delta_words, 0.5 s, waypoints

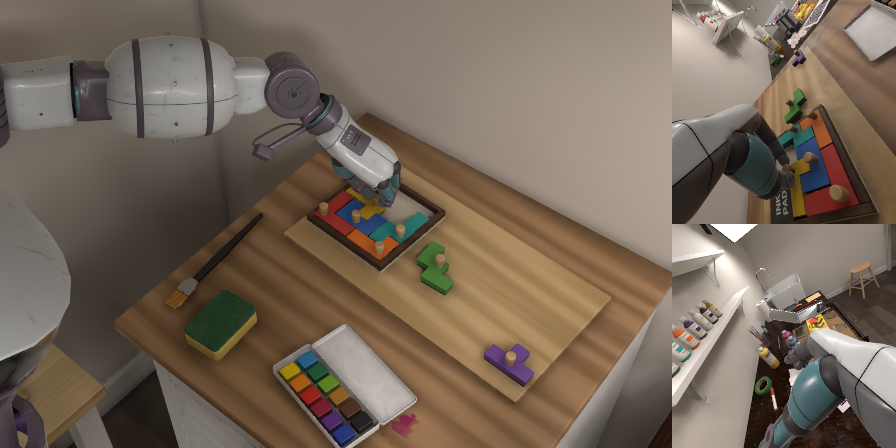R 462 801 298, 63 52 58, 58 17 -79, 119, tips 21 -14 152, 30 130 154, 6 130 155. L 54 1027 990, 20 94 27, -86 3 52, 1, tips 22 -43 153, 25 -73 155, 9 -56 78. Base. Camera 1082, -1 74 67, 100 1 0

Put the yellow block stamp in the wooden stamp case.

R right 0 L down 4 tipaway 0 open 2t500501500i500499500m500500500 B500500500
